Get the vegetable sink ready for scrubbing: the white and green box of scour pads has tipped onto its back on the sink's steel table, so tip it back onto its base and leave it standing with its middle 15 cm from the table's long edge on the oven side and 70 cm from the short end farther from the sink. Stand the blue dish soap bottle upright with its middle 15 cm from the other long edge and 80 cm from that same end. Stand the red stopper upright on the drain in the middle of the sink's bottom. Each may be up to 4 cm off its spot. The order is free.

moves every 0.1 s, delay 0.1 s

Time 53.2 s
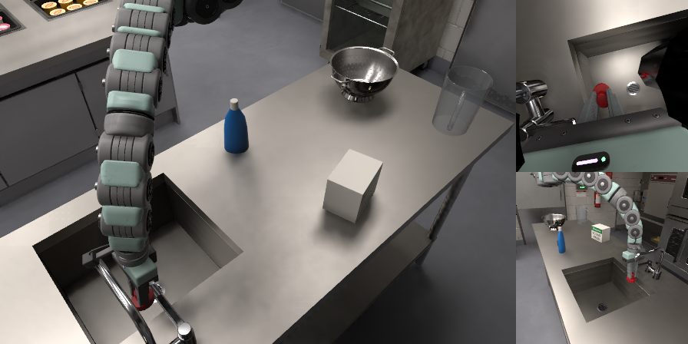C545 R427719364490599491433500574021e439608410

R489525534e496507512
R490532533e497512506
R491537530
R493543529
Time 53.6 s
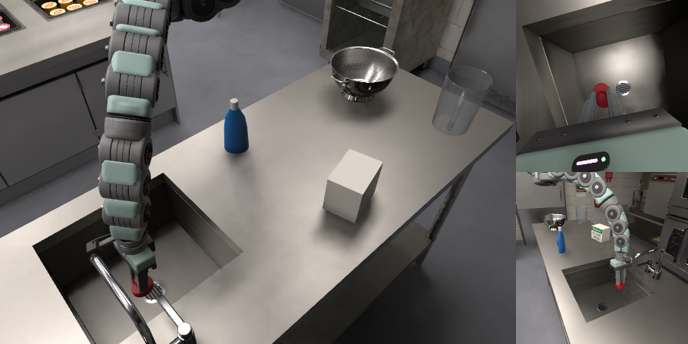C545 R422732379491599492433500574021e436612416

R494545526e489533506
R495545525e486538513
R495544523e485539518
R495542520e484542523
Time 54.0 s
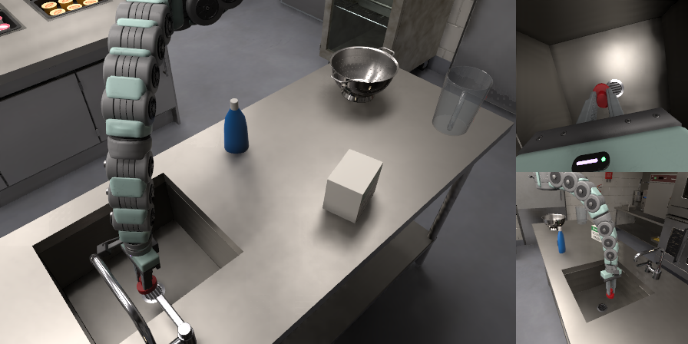C545 R419751390491599492433500574021e431625418

R494540520e485544527
R494536517e487541527
R494530512e492533522
R495522508
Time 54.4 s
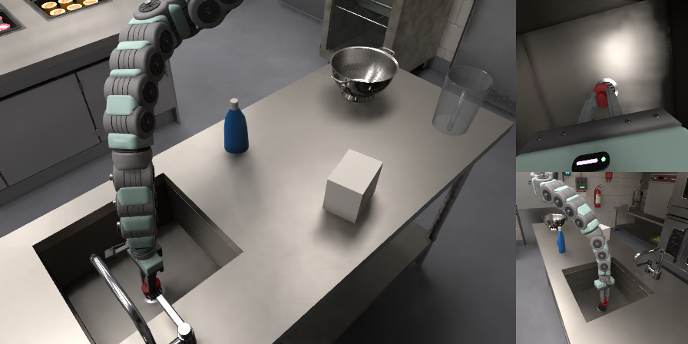C545 R417769398491599492433500574021e424647431

R496515504
R498513501
R500512501
R501508501
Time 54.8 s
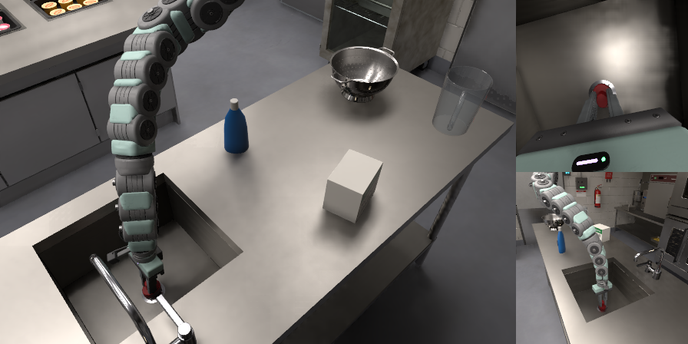C545 R416774399491599492433500574021e424652432

hold
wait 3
R500500500500500500529
hold
hold
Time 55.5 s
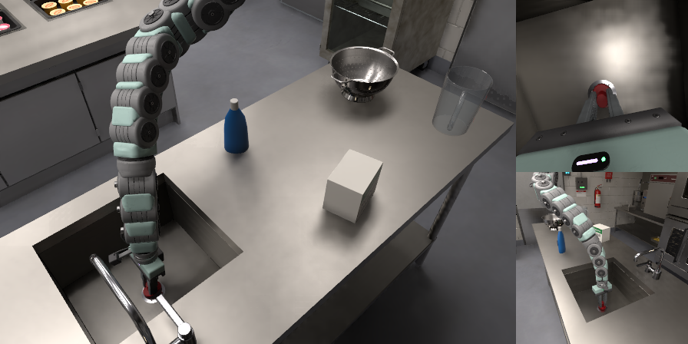C545 R416776399490599492433500574021e424654433

hold
hold
hold
hold
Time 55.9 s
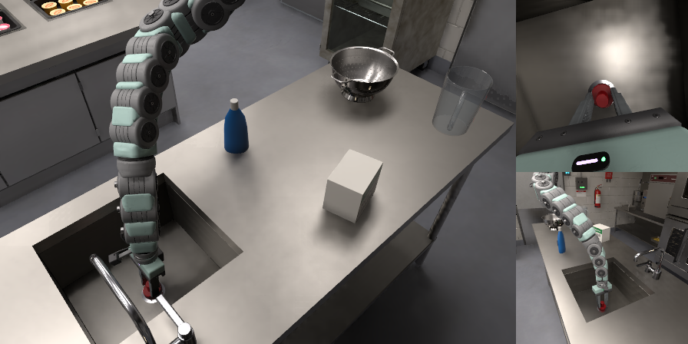C545 R416776399490599492433500574048e424654433

hold
Re500502504
Re500507508
Re501508513
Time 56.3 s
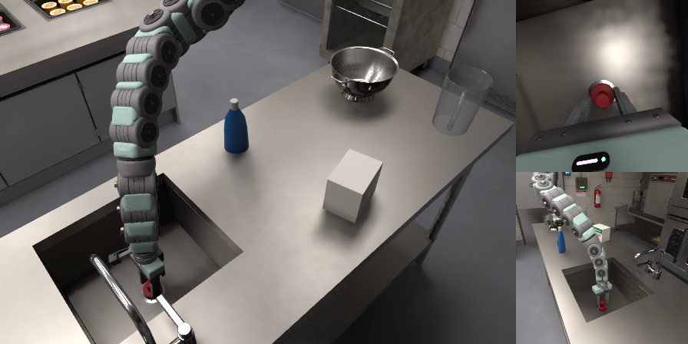C545 R416776399490599492433500574050e424655435

Re502510514
Re503509513
Re504510513
Re505510511
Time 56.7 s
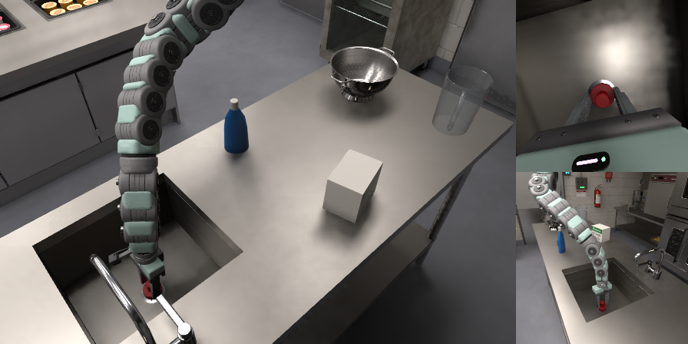C545 R416776400491599492433500574050e425659440

Re506510511
Re507510511
Re508510510
Re509509508
